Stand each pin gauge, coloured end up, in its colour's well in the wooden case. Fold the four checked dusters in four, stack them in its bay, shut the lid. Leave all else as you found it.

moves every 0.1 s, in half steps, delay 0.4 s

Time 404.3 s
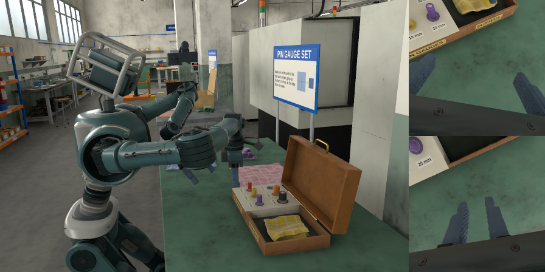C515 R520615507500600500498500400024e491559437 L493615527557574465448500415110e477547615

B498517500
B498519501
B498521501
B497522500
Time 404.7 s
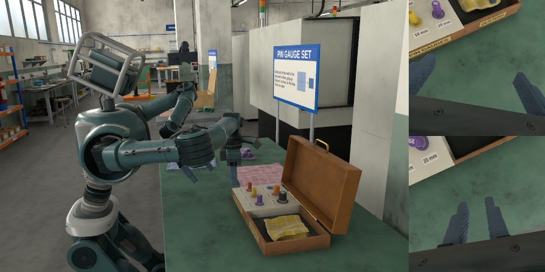C515 R519615512500600500498500400024e490559442 L491615532557574465448500415110e476547619

B497524500
B497526500
B497528501
B497529501
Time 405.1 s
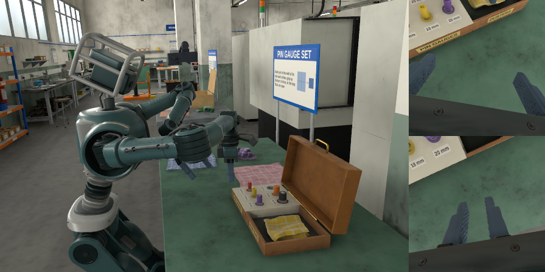C515 R517615520500600500498500400024e488559450 L490615540557574465448500414110e474547628

B497531500
B496533500
B496534500
B496535501
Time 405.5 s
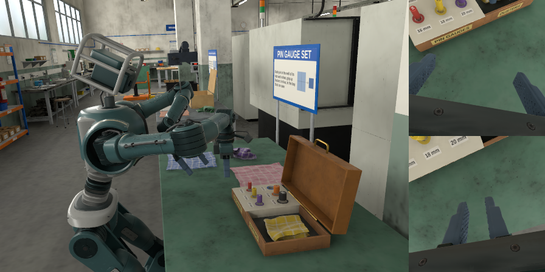C515 R514615531501600500498500400024e485559462 L486615552557574465448500414110e470547639

B496536501
B496538501
B496539500
B496539500
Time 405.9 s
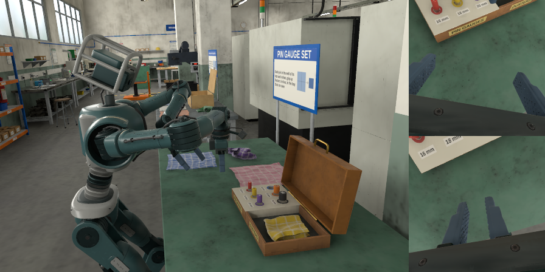C515 R510615545501600500498500400024e481559476 L483615566557574465448500414110e467547653

B495539500
B495540501
B495541501
B496542501
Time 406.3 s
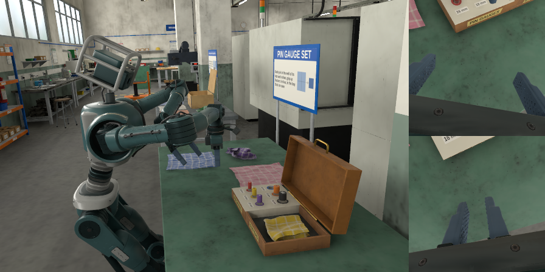C515 R505615563501600500498500400024e477559492 L478615584557574466449500414110e462547669

B495542500
B495542500
B495541501
B496541501
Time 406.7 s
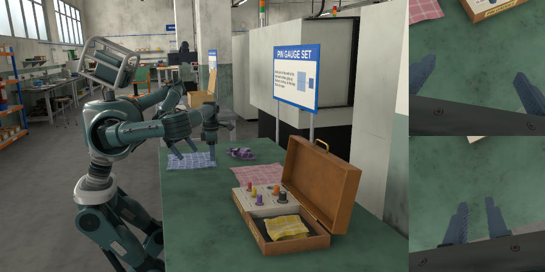C515 R501615578501600500499500400024e473559509 L474615599557574466449500414110e458547686

B496541501
B495541500
B495541500
B495540500
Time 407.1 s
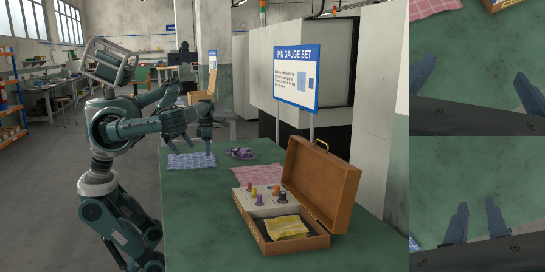C515 R497615595501600500499500400024e468559526 L469615616557574466449500414110e453547703

B496539501
B496538501
B496537501
B496536500
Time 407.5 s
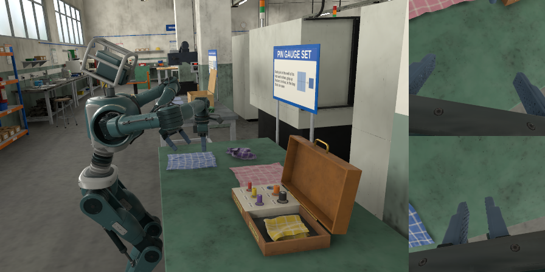C515 R492615612501600500499500400024e464559543 L465615633558574466449500414110e448547720

B496534500
B496533500
B496532501
B497531501
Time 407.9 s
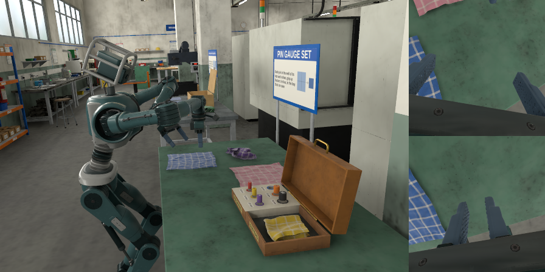C515 R488615628501600500499500400024e460559558 L461615648558574466449500414110e444547736

B497529501
B497527500
B497526500
B497524500
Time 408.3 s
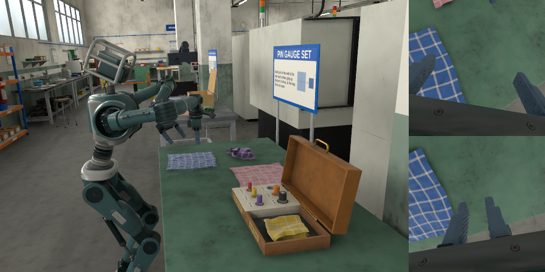C515 R484615643501600500499500400024e456559572 L457615663558574466449500414110e440547749

B498522500
B498519500
B498517500
B498516501
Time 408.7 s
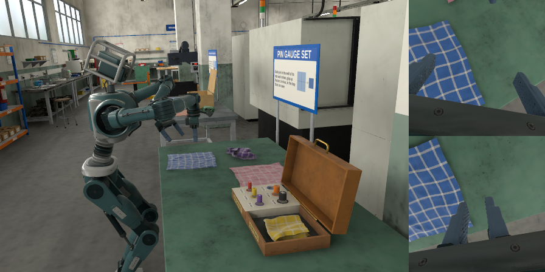C515 R481615652501600500499500400024e453559583 L454615673558574466449500414110e437547760

B498514501
B499511500
B499509500
B499507500
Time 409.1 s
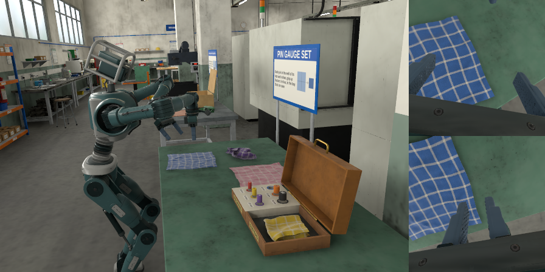C515 R479615660501600500499500400024e451559590 L452615681558574466449500414110e435547767

B499505500
hold
hold
R500500500500502500517 L501500502500498500460
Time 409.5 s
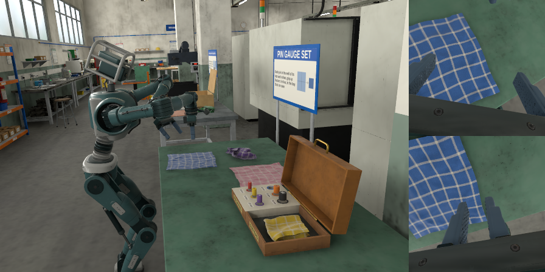C515 R478615664501600500499500400024e450559594 L451615684558574466449500414110e434547771

R498500501500510500500 L505500511496486505460
R498502504500518500500 L509502523492474510460
R498502504500522500500 L512502528491468511460
R498502504500524500500 L512502528492466510460
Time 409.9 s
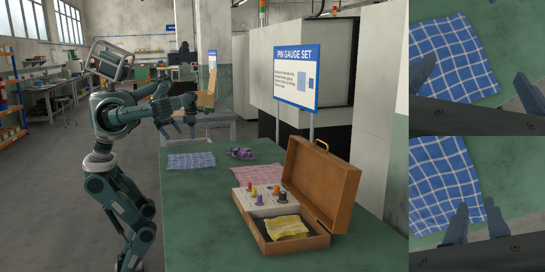C515 R478615664501600500499500400029e450559595 L451615684558574466450500413108e433547772

R498502504500524500500 L511502526494466512460
R498502504500522500500 L509502528492466513500
R498502504500522500500 L511502529491468511500
R496502505500524500500 L511502529491468511500
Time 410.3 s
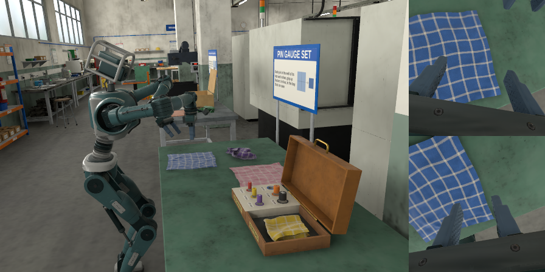C515 R478615665501600500484500401041e450559595 L453615690558577475470492405072e433549774

R496502505501524502500 L509502528492466513500
R498502504501524502500 L509502528494466512500
R498502504500524500500 L511504526494468512500
R498502504500522500500 L509504528491468511500
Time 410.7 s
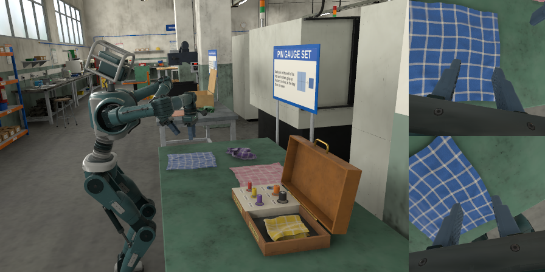C515 R477615666501600500467500405041e451558596 L455615696556581484494484401041e433550776

R498502504500522500500 L509502528491466511500
R498502504500524500500 L509502528492466510500
R496502505500524500500 L511502526494468512500e495500511
R497502507500522500500 L508502526492468513500e494498509
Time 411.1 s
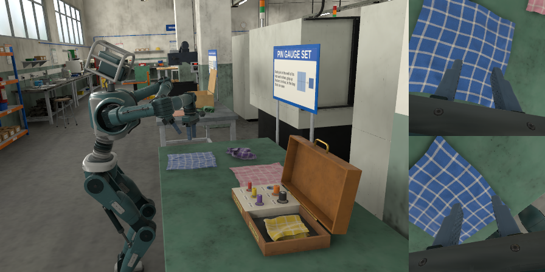C515 R477616667500600500452500413041e451558596 L458616701551586493520480404041e432552779

R498502504500522500500 L508502526492466513500
R498502504500524500500 L508502526492466510500
R498502504500524500500e500492503 L508502526492468510500
R498502504500522500500 L508502526491468511500
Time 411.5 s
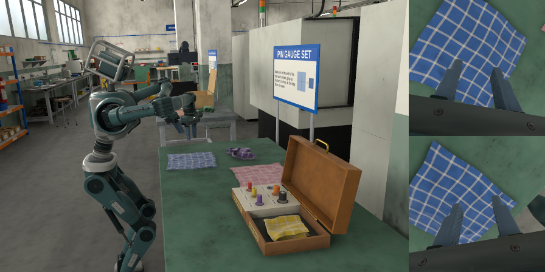C515 R476616668500600500437500422041e451558597 L460617707544590500544478413041e431552781

R498500504500522500500 L508502526492468513500
R498500504501524502500 L508502526494466512500
R498502504501524502500 L507502524494466512500
R498504504500522500500 L507502524491468511500
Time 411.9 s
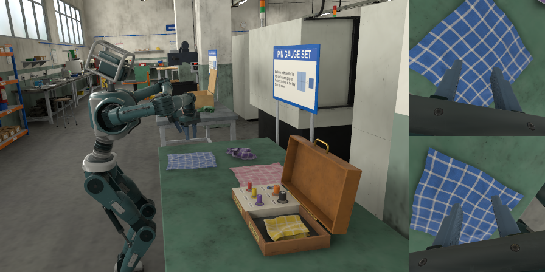C515 R476617669501600500425500434041e452557598 L462617712536593504566478428041e430554783

R498502504500522500500 L508502526491468511500
R496502505500524500500 L508502526492466510500
R498502504500524500500 L509502523494466512500
R498502504500522500500 L509500523492468513500
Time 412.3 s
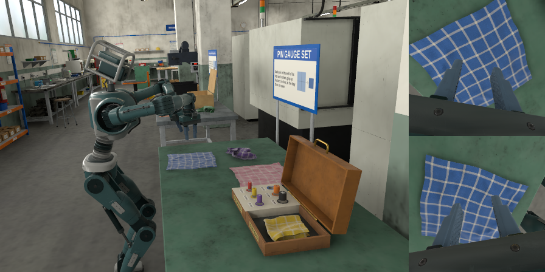C515 R475617670500600500414500449041e452557599 L464617718525597506585482450041e429555786

R498502504500522500500 L509500523491468511500
R496502505500524500500 L507502524492468510500
R498502504500524500500 L506502523494466512500
R498502504500522500500 L509500523492466513500
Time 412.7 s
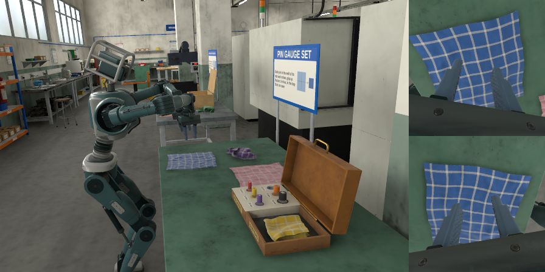C515 R475617670500600500407500463041e452557599 L465618723515599506595487471041e428557788

R498502504500522500500 L509500523491468511500
R498502504500522500500 L508502521492470510500
R500500503500514500500 L504502512496480508500
hold
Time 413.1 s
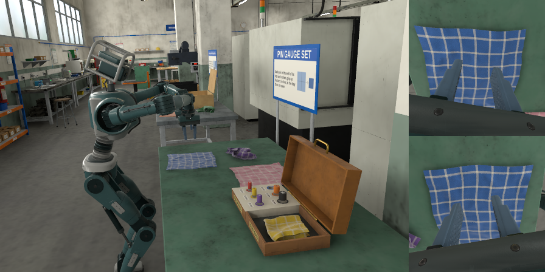C515 R474618671500600500402500480041e452557600 L467618728505600503600495495041e426559791

R500500500 L500500500
hold
hold
hold
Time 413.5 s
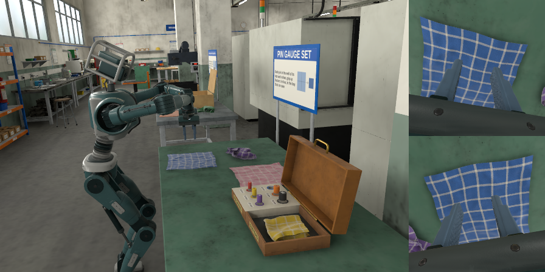C515 R474618672500600500401500490041e453556601 L468618730499600500599501510041e426560792

hold
R498502501
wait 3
R502538499e503508500 L500538497e502510499
R502576496 L500578497e508528497
R501594494 L499598496502500499500
